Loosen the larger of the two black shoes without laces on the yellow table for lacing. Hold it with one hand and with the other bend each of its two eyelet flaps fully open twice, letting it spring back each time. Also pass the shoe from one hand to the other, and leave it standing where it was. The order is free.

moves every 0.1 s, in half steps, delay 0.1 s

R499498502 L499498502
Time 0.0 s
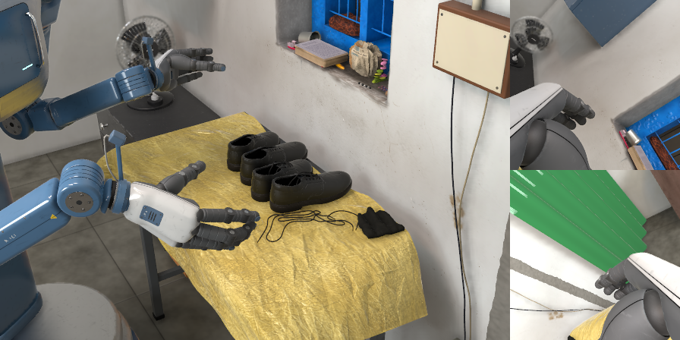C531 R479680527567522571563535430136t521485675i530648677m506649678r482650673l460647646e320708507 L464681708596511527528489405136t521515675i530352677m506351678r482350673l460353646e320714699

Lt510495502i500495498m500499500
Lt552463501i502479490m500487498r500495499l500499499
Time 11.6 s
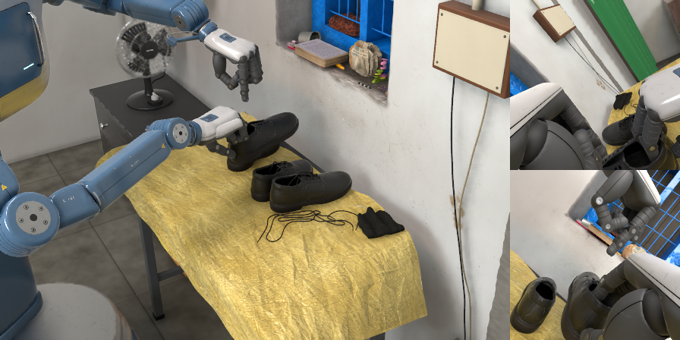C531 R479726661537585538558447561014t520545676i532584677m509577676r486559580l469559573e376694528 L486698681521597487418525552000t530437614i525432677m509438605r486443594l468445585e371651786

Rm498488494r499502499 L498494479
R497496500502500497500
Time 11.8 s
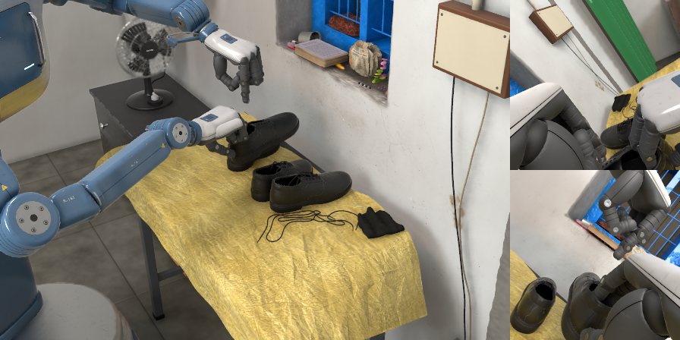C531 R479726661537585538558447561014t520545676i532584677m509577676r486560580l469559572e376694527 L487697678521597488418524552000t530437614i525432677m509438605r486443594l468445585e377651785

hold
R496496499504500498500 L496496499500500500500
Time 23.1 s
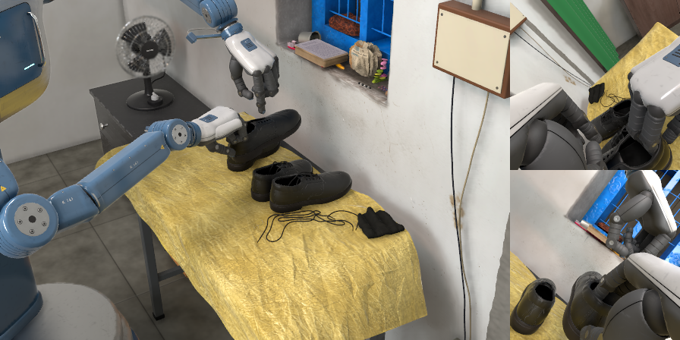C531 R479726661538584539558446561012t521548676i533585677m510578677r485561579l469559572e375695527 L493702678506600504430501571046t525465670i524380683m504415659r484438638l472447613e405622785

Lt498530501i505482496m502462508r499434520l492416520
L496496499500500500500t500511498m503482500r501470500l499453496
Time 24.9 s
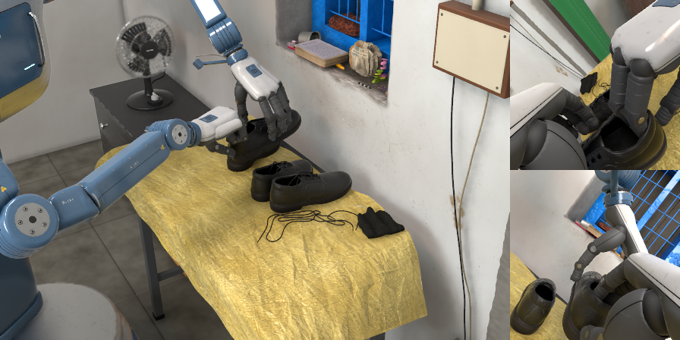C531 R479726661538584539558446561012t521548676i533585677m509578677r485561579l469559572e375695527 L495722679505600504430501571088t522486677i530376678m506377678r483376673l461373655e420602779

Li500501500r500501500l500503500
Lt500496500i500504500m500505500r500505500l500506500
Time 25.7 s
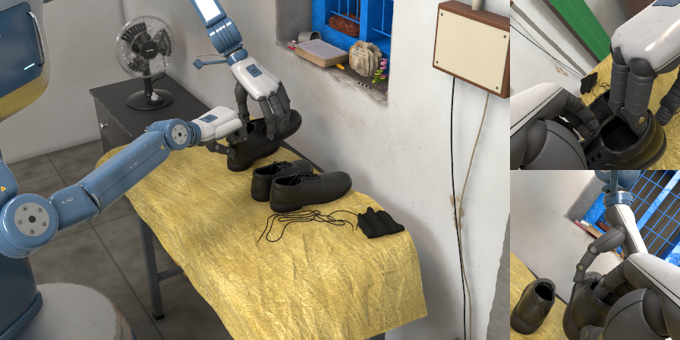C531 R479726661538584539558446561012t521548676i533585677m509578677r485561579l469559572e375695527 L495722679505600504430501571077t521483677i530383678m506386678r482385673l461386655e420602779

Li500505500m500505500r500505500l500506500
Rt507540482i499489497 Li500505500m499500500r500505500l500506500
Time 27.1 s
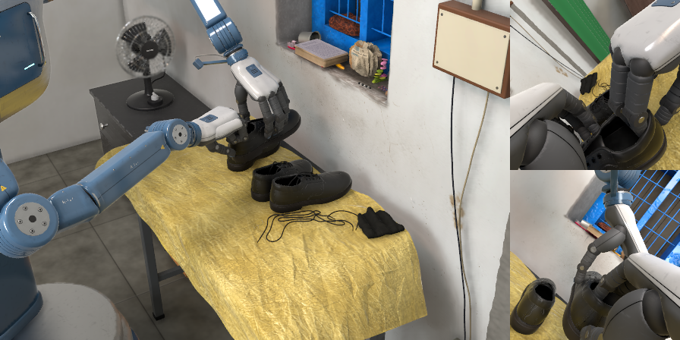C531 R479726661538584539558446561012t521548676i533585677m509578677r485561579l469559572e375695527 L495722679506600504430501572068t522482677i529393678m506391678r482392673l461396655e420602779

hold
L496496502
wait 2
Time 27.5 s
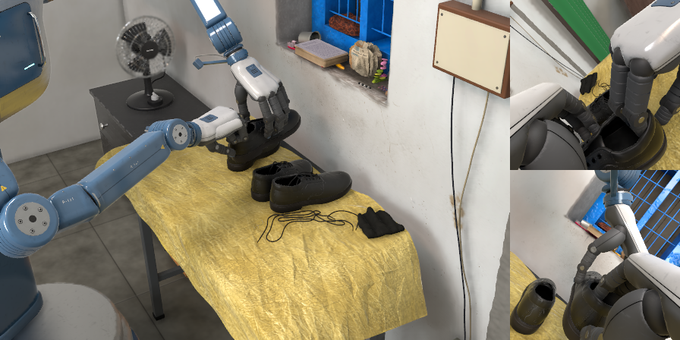C531 R479726661537584539558446561012t521548676i533585677m509578677r485561579l469559572e375695527 L495722680506600504430501572068t522482677i529393678m506391678r482392673l461396655e420603779

L496496502
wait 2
R498496499500500500500t503521493i500495499m499495498
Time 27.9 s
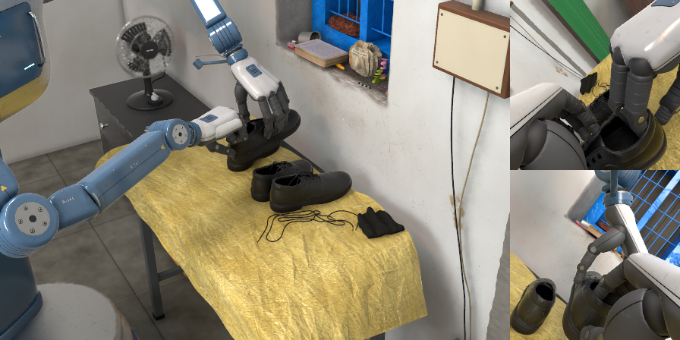C531 R479726661537584539558446561012t521548676i533585677m509578677r485561579l469559572e375695527 L495722680506600504430501572068t522482677i529393678m506391678r482392673l461396655e420603779

Rt501500500i500499500m500499500 L496496502502498501500
Rt500499500i500501500m500501500
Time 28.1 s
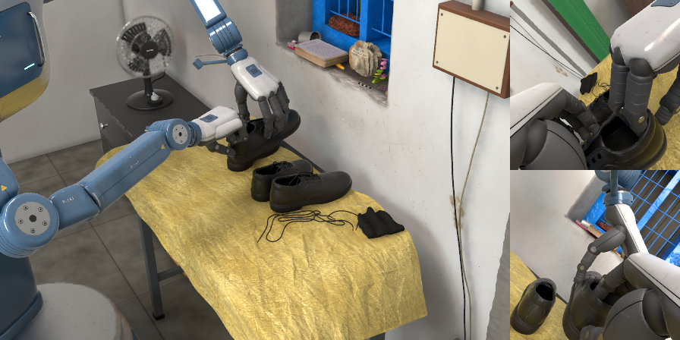C531 R479726661537585539558447561013t521548676i533585677m509578677r485561579l469559572e376694527 L495722680505600504430501572068t522481677i529393678m506391678r482392673l461396655e420602779

L496494499502498501500
Rt500501499i500502500m500502500 L496494499502498501500
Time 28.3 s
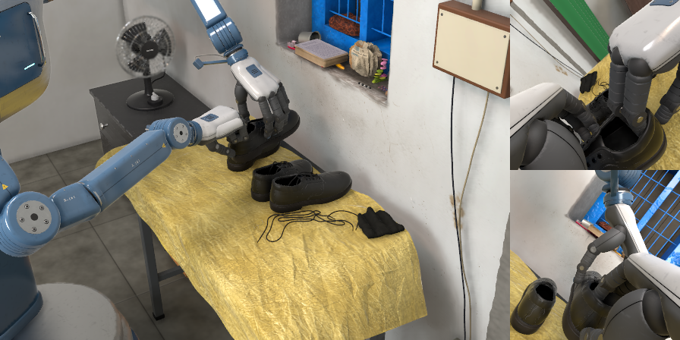C531 R479726661537584539558446561016t521545676i532586677m510579678r485561579l469559572e376694527 L495722680505600504430500571068t522482677i529393678m506391678r482392673l461396655e420602778

R496498499t501500499 L494494498502498501500
Rt501496499i501506500m499506500r500500501l500500501 L493496500502498501500
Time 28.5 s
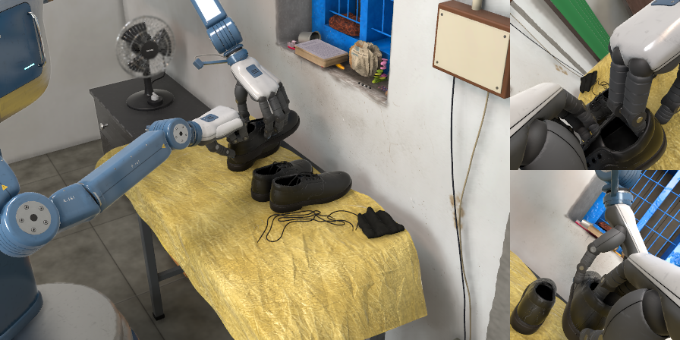C531 R479726661537584539558446561016t521545676i532586677m510579677r485561579l469559572e376694527 L495722680504600505429500571068t522482677i529393678m506391678r482392673l461396655e421602778

Rt501493500i501512501m499515500r500499502l500499502 L493494500503498502500
Rt501489501i502518501m499521500r500497509l501497507 L494494498503498502500t501458491r501507499
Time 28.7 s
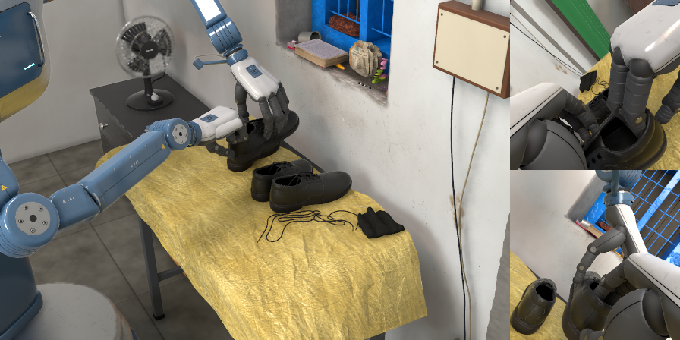C531 R478726661537584539558446561021t521543675i532589677m509581677r485561580l468559572e375694527 L494722680504600505429499570068t522481677i529393678m506391678r482393673l461396655e421601778

Rt500489501i502521500m499525500r500498506l502496507 L494494498503498502500
R498498499t500492501i501513500r501496506l501498507
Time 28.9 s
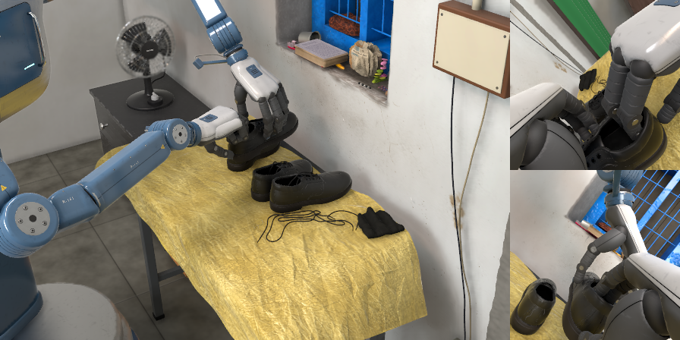C531 R479726661537584539558446561041t522536676i534601678m509597677r486559585l469557577e375694527 L494722680502600506428498570068t522481677i529393678m506391678r482393673l461396655e423600777

Ri500502500m500506500r501498505l501500505
Ri499495500m501499501l500501504 L496494499501498498500
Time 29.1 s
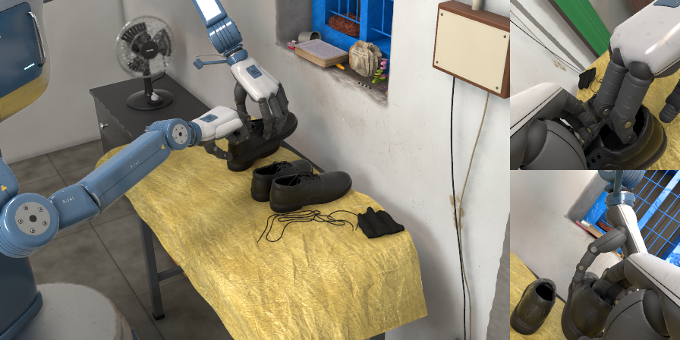C531 R479726661537584539558446561056t521531676i534611678m508607677r486557588l469555581e375694527 L494722680502600507428497569068t522481677i529393678m506391678r482393673l461396655e423600777

Ri499494500m501497501r500500503l501500503
Ri500496500m500496501r499500502
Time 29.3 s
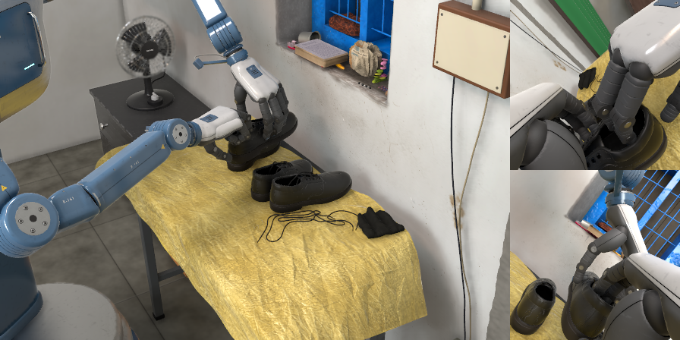C531 R479726661537584539558446561055t521530677i534606678m509606677r487556591l469556583e375694527 L494722680502600507427497569068t522481677i529393678m506391678r482393673l461396655e423600777

Ri500497500r499501502
hold
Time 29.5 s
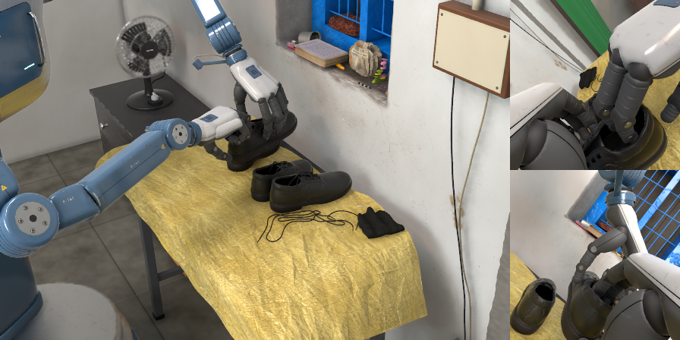C531 R479726661537584539558446561052t521530677i534604678m509604678r486556592l470556584e375694527 L494722680502600507427497569068t522481677i529393678m506391678r482393673l461396655e423600777

Rr500501502
hold
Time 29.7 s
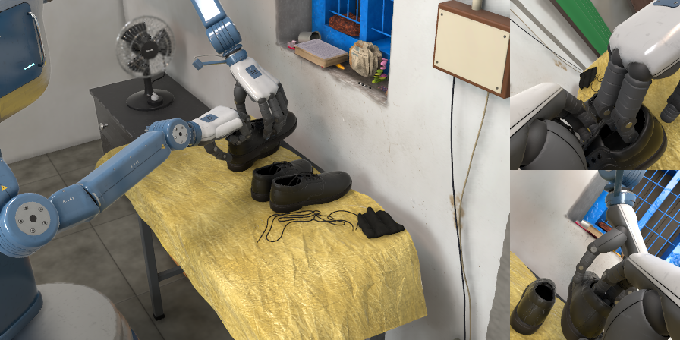C531 R479726661537584539558446561051t521530677i534603678m509603678r486557594l470556584e375694527 L494722680502600507427497569068t522481677i529393678m506391678r482393673l461396655e423600777

L497492498
Rm500499500
Lt500458491
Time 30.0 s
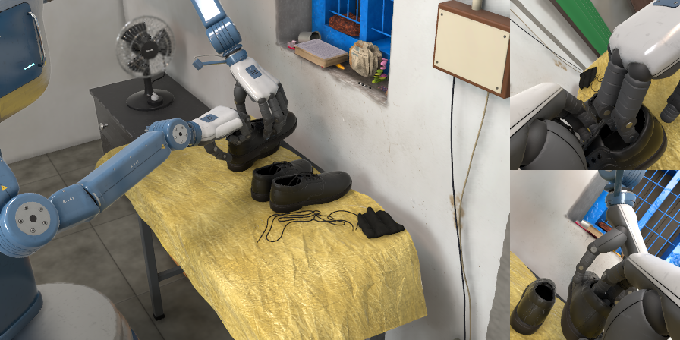C531 R479726661537584539558446561051t521530677i534603678m509603678r486557594l470556584e375694527 L494722680502600507427497569068t522481677i529393678m506391678r482393673l461396655e423600777

hold
L497494500
R497494500
R497490500
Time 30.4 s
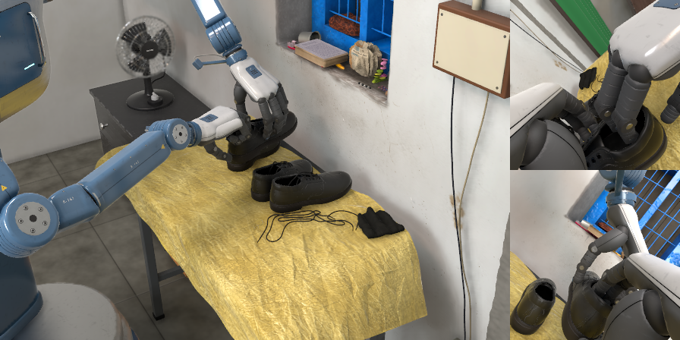C531 R479726661537584539558446561051t521530677i534603678m509602678r486557594l470556584e375694527 L494722680502600507427497569068t522481677i529393678m506391678r482393673l461396655e423600777

R498478499
R495466496
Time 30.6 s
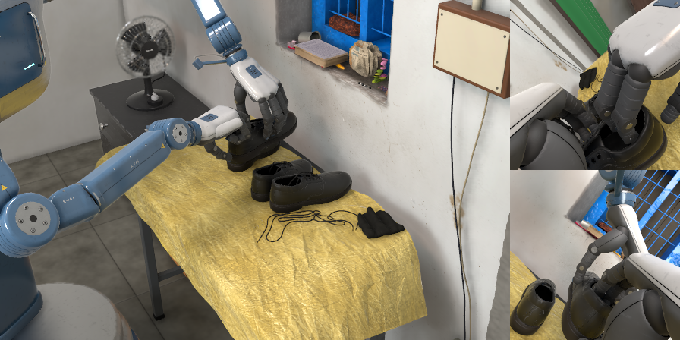C531 R479725661537584539558446561051t521530677i534603678m509602678r486557594l470556584e376694527 L494722680502600507427497569068t522481677i529393678m506391678r482393673l461396655e423600777

R495450494e518482489
R492440494e520478487
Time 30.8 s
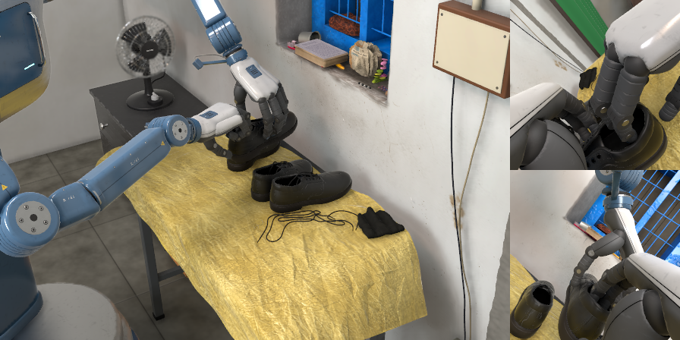C531 R479722661537584539558446561051t521530677i534603678m509602678r486557594l470556584e376694527 L494722680502600507427497569068t522481677i529393678m506391678r482393673l461396655e423600777

R490442487e516480482 L499498502499500502500
R477454478e503484472 L504504505498502503500
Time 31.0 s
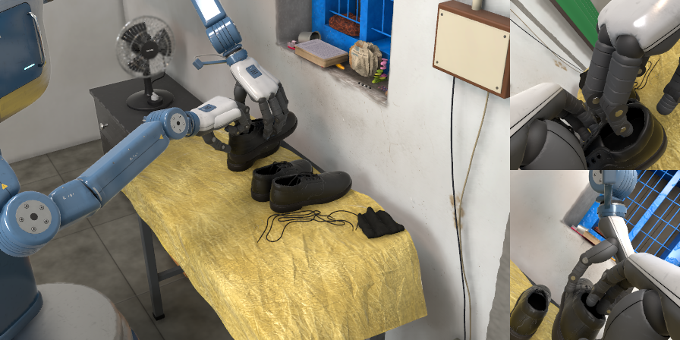C531 R478715660538584539558446561051t521530677i534603678m509602678r486557594l470556584e378691524 L494722680502600507427497569068t522481677i529393678m506391678r482393673l461396655e423600777

R473466457e492486454 L510514513496502505500
R471468436e485480436 L517522518495502504500t499458491i500525494m500513496
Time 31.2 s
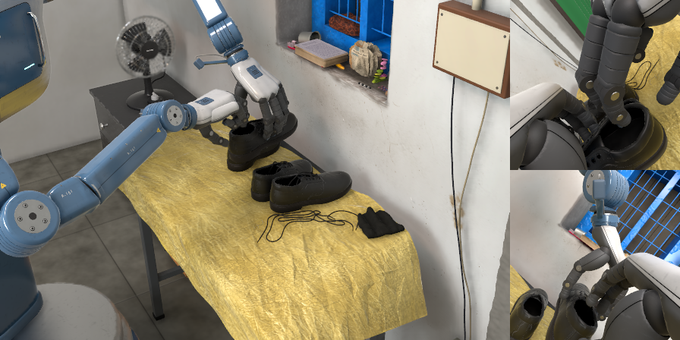C531 R476711657538584539558446561051t521530677i534603678m509602678r486557594l470556584e377690520 L495723680500600506428496569068t522481677i529393678m506391678r482393673l461396655e425598775

R474474418e481472423 L520526520492504504500
R477476408e477464415 L523528520491504506500
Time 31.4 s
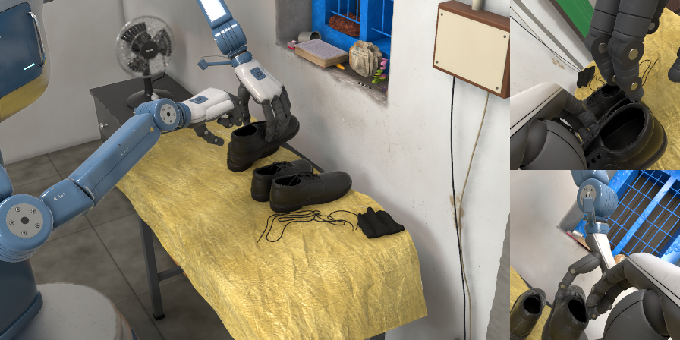C531 R474709652538584539558446561051t521530677i534603678m509602678r486557594l470556584e375690516 L496726682499600504428497570068t522481677i529393678m505391678r482393673l461396655e426597775

R483482410e479460419 L520522517492502507500
R486486422e483462430 L515518514495502504500
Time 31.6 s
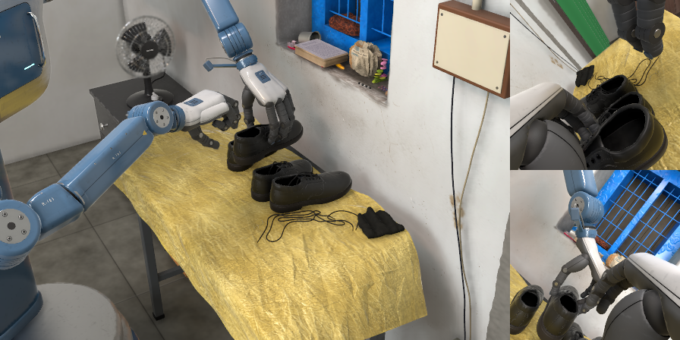C531 R471706641538584539558445561051t521530677i534603678m509602678r486557594l470556584e370685504 L499730684496600500430498571068t521482677i530393678m505391678r482393673l461396655e433590768

R491488446e492470451 L508508509
R494494475e500482477 L501500506500500500500
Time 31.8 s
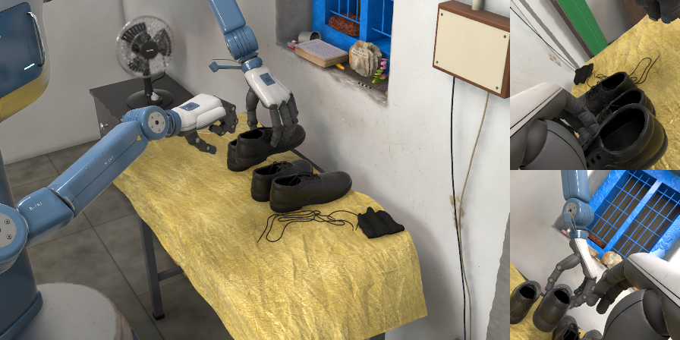C531 R470705635538584539558445561051t521530677i534603678m509602678r486557594l470556584e369683500 L500731685495600498430498572068t521482677i530393678m505391678r482393673l461396655e435589766

R496496495500500500500e506490495
L497494500
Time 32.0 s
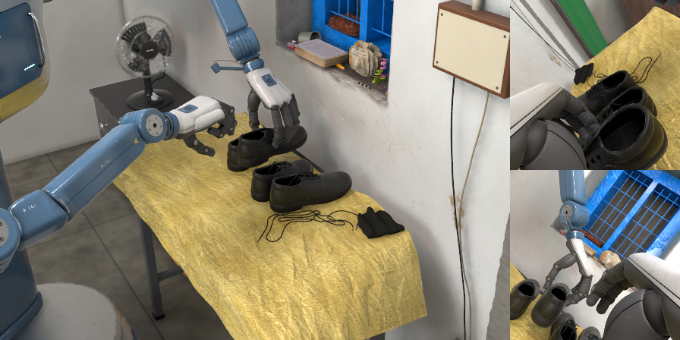C531 R470705631538584539558445561051t521530677i534603678m509602678r486557594l470556584e369682497 L501732686494600498430498572068t521482677i530393678m505391678r482393673l461396655e436588765

hold
hold
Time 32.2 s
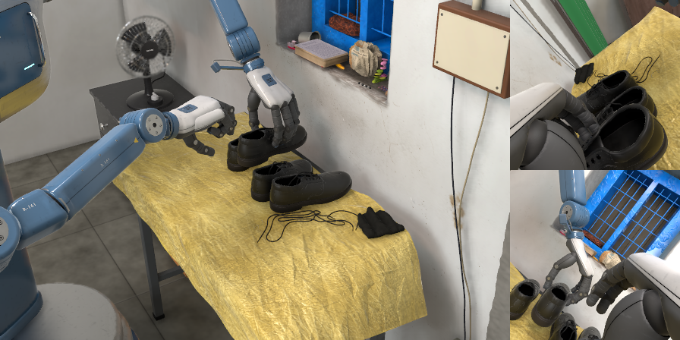C531 R470704632538584539558445561051t521530677i534603678m509602678r486557594l470556584e369682497 L501732686494600498430498572068t521482677i530393678m505391678r482393673l461396655e436588765

R497498498
hold
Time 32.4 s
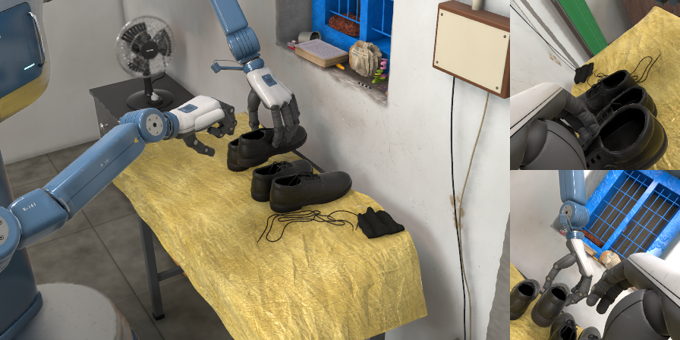C531 R470704632538584539558445561051t521530677i534603678m509602678r486557594l470556584e369681497 L501732686494600498430498572068t521482677i530393678m505391678r482393673l461396655e436588765

R494498498
hold
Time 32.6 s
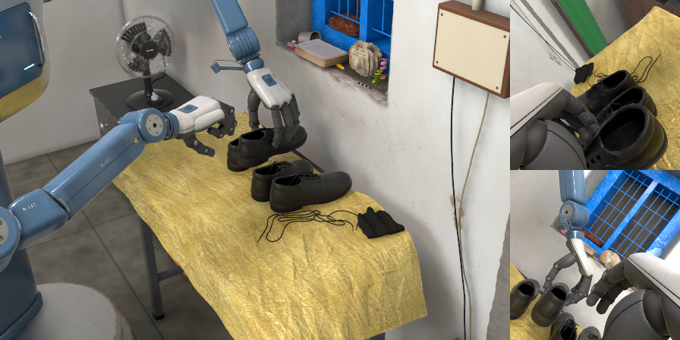C531 R470705631538584539558445561051t521530677i534603678m509602678r486557594l470556584e369681497 L501732685494600498430498572068t521482677i530393678m505391678r482393673l461396655e436588765

hold
hold
